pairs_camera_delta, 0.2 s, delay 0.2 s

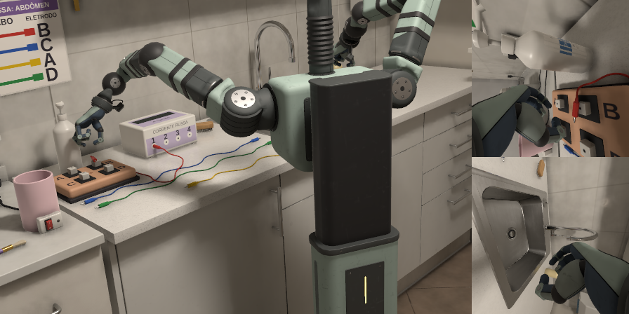R 374 -312 2002, 44 59 68, -75 -17 63, 12, tips 14 22 91, 15 57 91, 5 36 62, -9 33 55. L -435 -31 1734, 16 98 -13, 99 -15 7, 12, tips 14 -22 90, 15 -57 92, 5 -36 62, -8 -34 55. Base. Camera 614, -8 -94 -33

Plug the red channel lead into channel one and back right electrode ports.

R: position x=+0 y=+0 z=+0 rotation rx=+0.0 ry=+0.0 rz=+0.1 grip=+1 thumb thumb_x=+0 thumb_y=-1 thumb_z=+0 index index_x=+0 index_y=+0 index_z=+0 middle middle_x=+0 middle_y=+0 middle_z=+0 ring ring_x=+0 ring_y=+0 ring_z=+0 | L: position x=-1 y=+15 z=+5 rotation rx=-14.6 ry=-2.1 rz=-1.0 grip=+1 thumb thumb_x=+0 thumb_y=+0 thumb_z=+0 index index_x=+0 index_y=+1 index_z=+0 middle middle_x=+0 middle_y=+0 middle_z=+0 ring ring_x=+0 ring_y=+0 ring_z=+0 | base forward=+0 left=+0 turn_left=+0.0
